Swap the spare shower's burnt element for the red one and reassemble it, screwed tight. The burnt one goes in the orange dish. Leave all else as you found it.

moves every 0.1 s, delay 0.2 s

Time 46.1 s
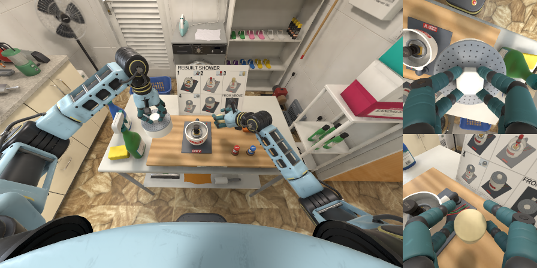C556 R521625363449559562578501563040t519472631i519528631m481531632r481470632e585606262 L452604344500600500405500470021t519518630i519481630m481483630r481517630e401569290 E501556

R508536501 Li503538476m503534479r503465479
R503523499m500487497r500512497 Li503538476m503534479r503465479
R501513498m500487497 Li503538476m503534479r503465479
R500506498m500486497r500513497 Li503538476m503534479r503465479
Li503538476m503534479r503465479
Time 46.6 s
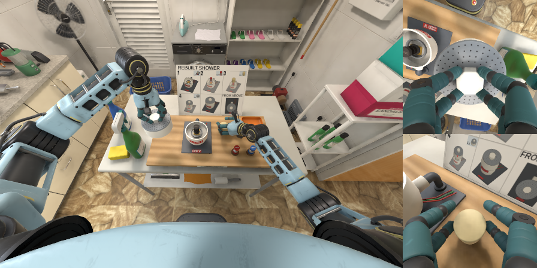C556 R529644366453558566581500558040t519472631i519528631m481530631r481469631e584608259 L452604344500600500405500470021t519518630i519481630m481483630r481517630e402569290 E501556

Rr500514497 Li503538476m503534479r503465479
Rm500485496 Li503538476m503534479r503465479
Rr500515497 Li503538476m503534479r503465479
Rt500495500i500506500m500490497r500510498 Li503538476m503534479r503465479
Rt500488500i500512500m500498499r500502499 Li503538476m503534479r503465479
Rm500500499r500500499 Li503538475m503534479r503465478
Rm500501499r500498499 Li503538475m503534479r503465478
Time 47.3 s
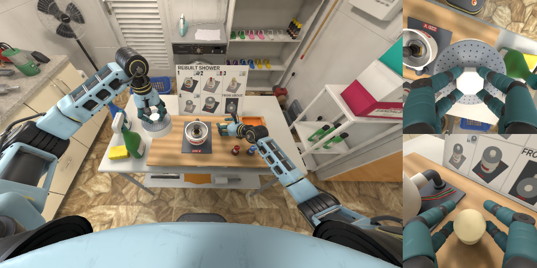C556 R529645366453559566582500558041t519471631i519529631m481530631r481470631e584608258 L452604344500600500405500470021t519518630i519481630m481483630r481517630e402569290 E501556

Rm500502500r500497500 Li503538476m503534479r503465479
Rm500504500r500496500 Li503538476m503534479r503465478
Rm500506501r500495501 Li503538476m503534479r503465478
Rm500507501r500494501 Li503538476m503534479r503465478
Li503538476m503534479r503465478
Rr500497500 Li503538476m503534479r503465478
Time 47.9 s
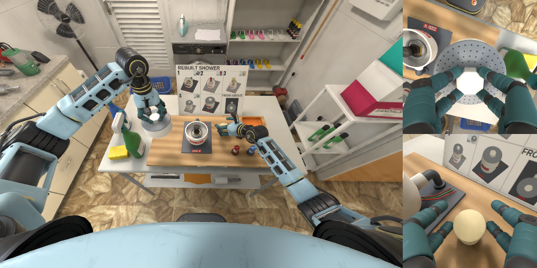C556 R529645366453559566582500558063t519460631i519539631m481534630r481465631e584608258 L452604344500600500405500470021t519518630i519481630m481483630r481517630e402569290 E501556

Li503538476m503534479r503465478
R500496499 Li503538476m503534479r503465478
R500491499 Li503538476m503534479r503465478
R499482499 Li503538476m503534479r503465478
R496473498t500501500i500499500m500499500r500501500 Li503538476m503534479r503465478
R488466494499498500500t500505500i500493500m500494500r500506500 Li503538476m503534479r503465478
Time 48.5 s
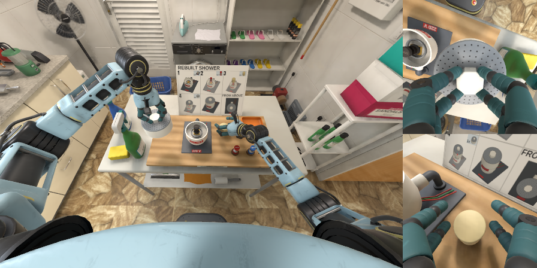C556 R528644366453559566582500558063t519460631i519539631m481539631r481460631e584608258 L452604344500600500405500470021t519518630i519481630m481483630r481517630e402569290 E501556

R478463491499496499500t500504500i500497500m500497500r500503500 Li503538476m503534479r503465478
R465462486499494499500t500508500i500488499m500488499r500512499e490501509 Li503538476m503534479r503465478
R456464483500493500500t500503500i500497500m500497500r500503500e484503510 Li503538476m503534479r503465478
R450467481500492500500r500502500e480503511 Li503538476m503534479r503465479
R448470480500492500500t500509499i500488498m500488498r500512498e478502513 Li503538476m503534479r503465479
